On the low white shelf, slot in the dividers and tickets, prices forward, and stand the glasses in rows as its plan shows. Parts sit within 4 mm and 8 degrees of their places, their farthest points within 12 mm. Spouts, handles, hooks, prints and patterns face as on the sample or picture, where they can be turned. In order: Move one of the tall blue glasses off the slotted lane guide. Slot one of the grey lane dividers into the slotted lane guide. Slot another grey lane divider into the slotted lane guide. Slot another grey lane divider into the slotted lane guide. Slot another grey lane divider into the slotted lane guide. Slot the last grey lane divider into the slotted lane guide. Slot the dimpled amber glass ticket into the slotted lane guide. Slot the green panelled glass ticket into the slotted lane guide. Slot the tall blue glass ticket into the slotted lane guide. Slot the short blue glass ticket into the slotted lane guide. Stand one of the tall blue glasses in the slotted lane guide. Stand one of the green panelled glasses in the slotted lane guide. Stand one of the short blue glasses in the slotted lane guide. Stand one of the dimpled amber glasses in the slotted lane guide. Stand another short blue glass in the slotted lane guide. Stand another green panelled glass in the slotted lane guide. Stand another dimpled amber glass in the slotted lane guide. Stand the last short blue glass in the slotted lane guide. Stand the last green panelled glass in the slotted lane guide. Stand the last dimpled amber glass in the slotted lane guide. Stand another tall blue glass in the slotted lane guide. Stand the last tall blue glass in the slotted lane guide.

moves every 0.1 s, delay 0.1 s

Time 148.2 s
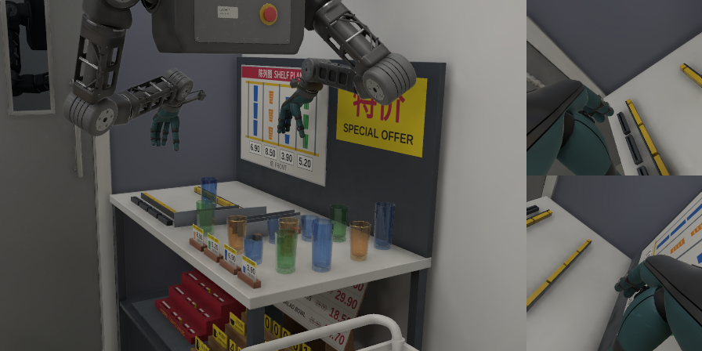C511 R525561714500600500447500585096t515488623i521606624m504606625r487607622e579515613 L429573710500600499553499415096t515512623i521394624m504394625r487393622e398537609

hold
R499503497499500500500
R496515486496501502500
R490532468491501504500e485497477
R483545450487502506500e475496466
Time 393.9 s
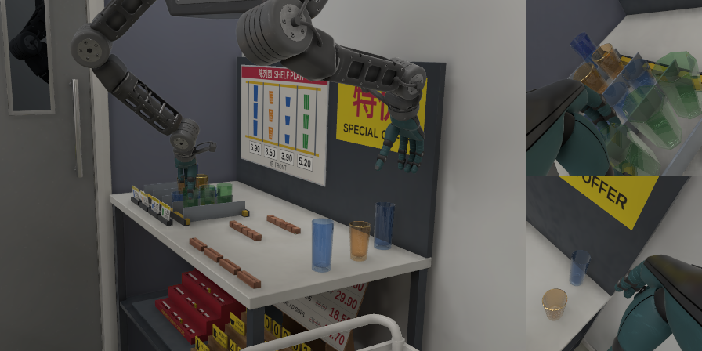C511 R577563580476597503566514574096t515488623i521606624m504606625r487607622e507492503 L446608699500600499513499401059t515490624i524417626m507416625r490460566e390497646

L511474492500506500500
L521477484500511500500t500504500
L532483475500515500500
L539487471500518500500e502502502
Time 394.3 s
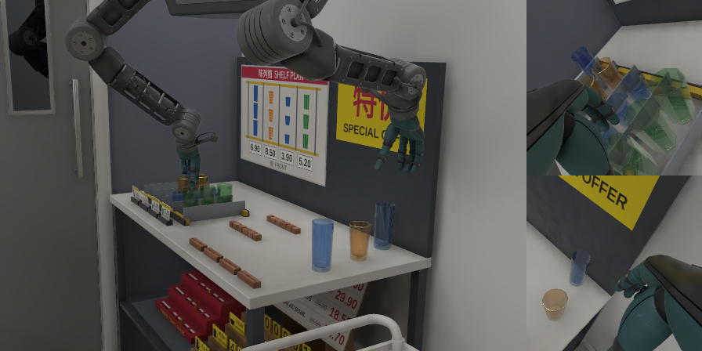C511 R577563580476597503566514574096t515488623i521606624m504606625r487607622e507492503 L450600696499600499506500400067t515494624i524412626m507412625r490460566e386492648

L543491469500520500500e505506503
L543494469500520499500e508509502
L542497468499520499500e510512500
L543498468499520500500e512513500
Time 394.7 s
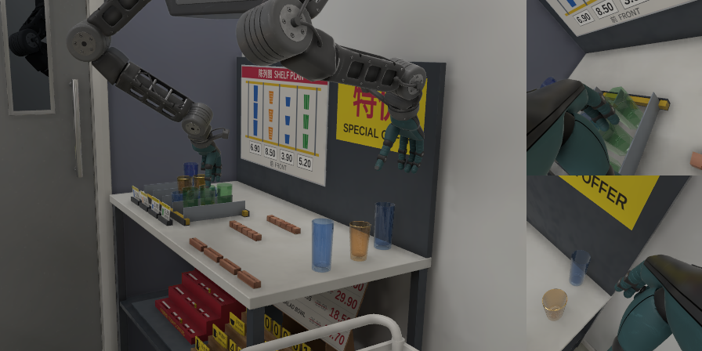C511 R577563580476597503566514574096t515488623i521606624m504606625r487607622e507492503 L466596684499600500480500402068t515495624i524412626m507412625r490460566e388494648

L543499468500520500500e514515500
L543499468500520499500
L542500468500520499500
L542500469499520500500
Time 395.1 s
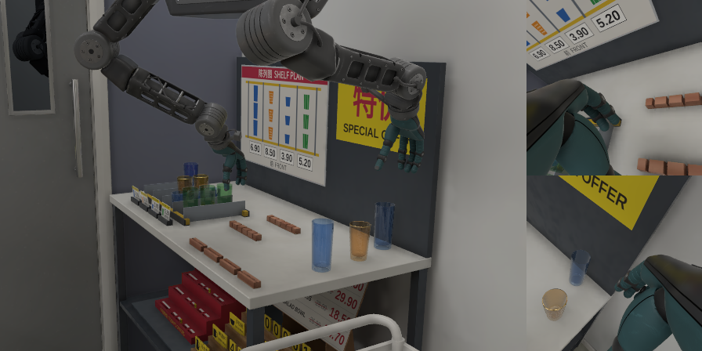C511 R577563580476597503566514574096t515488623i521606624m504606625r487607622e507492503 L483595671500600500454500411068t515495624i524412626m507412625r490460566e393500648

L542501468499520500500
L542500468500520500500e522517505
L542500468500520500500
L542500469499520500500
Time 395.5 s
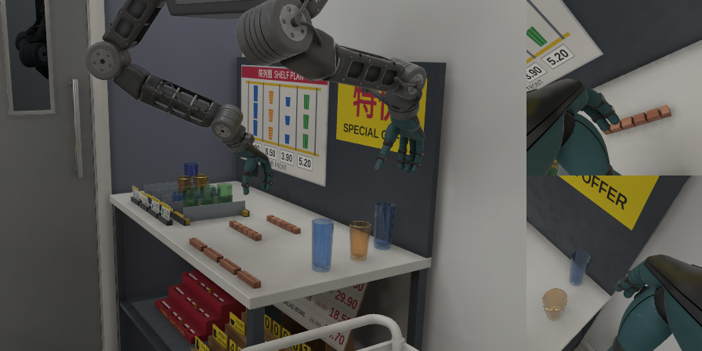C511 R577563580476597503566514574096t515488623i521606624m504606625r487607622e507492503 L500595658499600500431499427068t515495624i524412626m507412625r490460566e401507648

L542500469499520499500
L542500468499520499500
L542500468500520500500
L543499468500520500500e536514509
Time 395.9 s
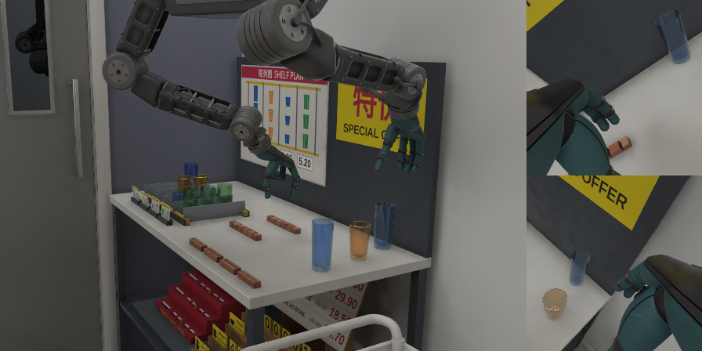C511 R577563580476597503566514574096t515488623i521606624m504606625r487607622e507492503 L517595646500600499414499449068t515495624i524412626m507412625r490460566e412514650

L543499469499520500500
L542500469499520500500
L542501469499520500500
L542501468500520499500
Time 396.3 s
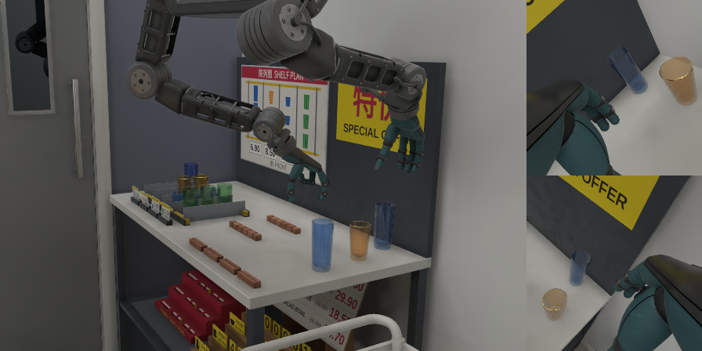C511 R577563580476597503566514574096t515488623i521606624m504606625r487607622e507492503 L534595634499600499403499475068t515495624i524412626m507412625r490460566e427519653

L543501469500520499500
L542502468499520500500
L542504469499520500500e554500507
L540506470499519500500e554497505
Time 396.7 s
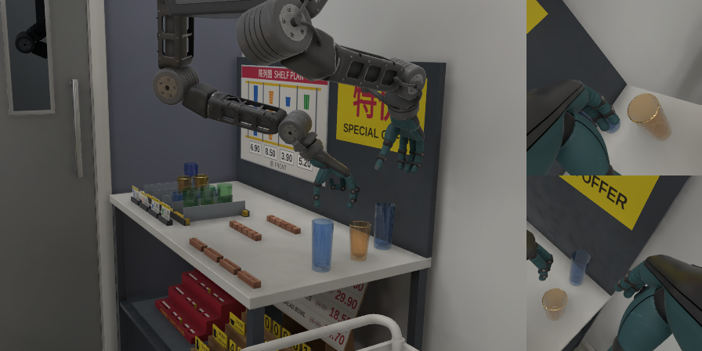C511 R577563580476597503566514574096t515488623i521606624m504606625r487607622e507492503 L551596621500600500400500503068t515495624i524412626m507412625r490460566e446522654

L531509477500515500500
L521511484500510500500
L509508493
L503503497
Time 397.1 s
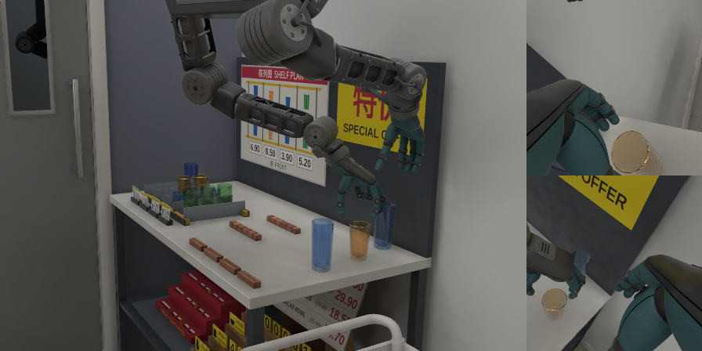C511 R577563580476597503566514574096t515488623i521606624m504606625r487607622e507492503 L564599612499600500403499524068t515495624i524412626m507412625r490460566e464521655

hold
L500500500
hold
L500505500
L499514500499501500500
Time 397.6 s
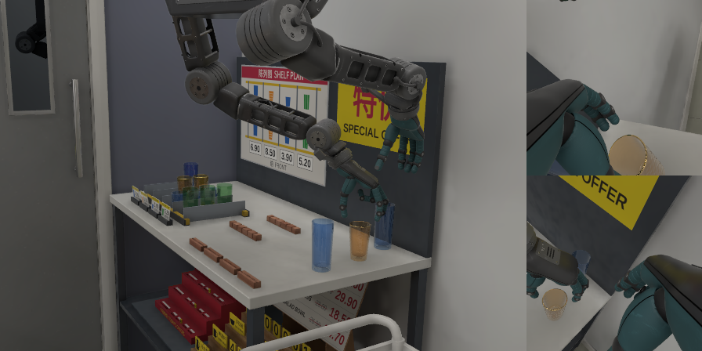C511 R577563580476597503566514574096t515488623i521606624m504606625r487607622e507492503 L565600611500600500403500525068t515495624i524412626m507412625r490460566e465521654

L499521499
L499523500
L500517499
L500509500
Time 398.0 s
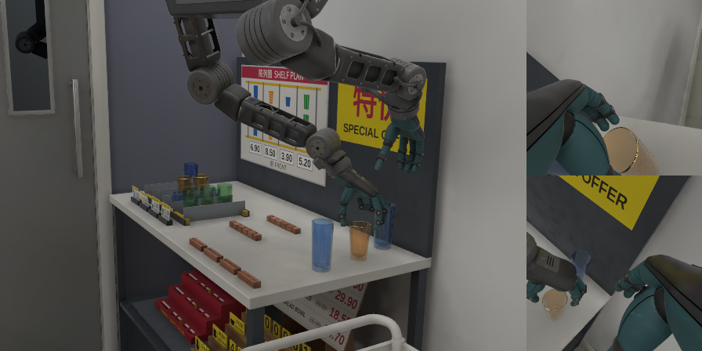C511 R577563580476597503566514574096t515488623i521606624m504606625r487607622e507492503 L565607611499600499403500525068t515495624i524412626m507412625r490460566e467521652

hold
hold
Lt500495500i500504500m500505500
hold
Lt500495500i500504500m500505500
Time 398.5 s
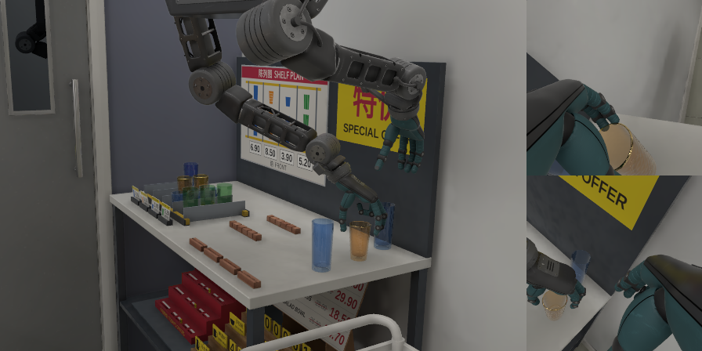C511 R577563580476597503566514574096t515488623i521606624m504606625r487607622e507492503 L565609611500600499403500525066t515494624i524413626m507413625r490460566e468521652

Lt500496500i500504500m500505500
Lt500496500i500504500m500505500
Lt500496500i500505500m500505500
Lt500496500i500505500m500505500
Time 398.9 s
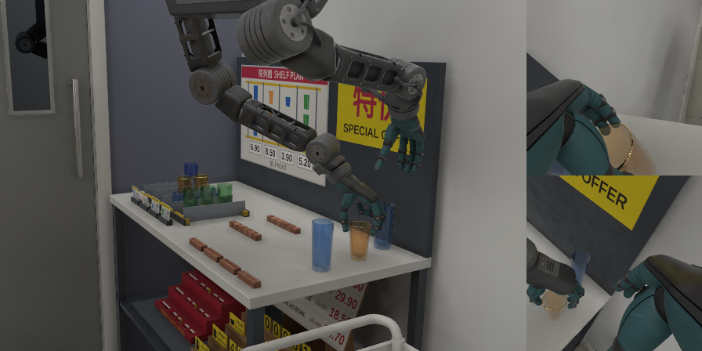C511 R577563580476597503566514574096t515488623i521606624m504606625r487607622e507492503 L565609611500600499403500525054t515488624i524418626m507420625r490460566e468521652

Lt500496500i500505500m500505500
Lt500501500i500505500m500501500
Li500506500
Lt500497500i500502500m500502500
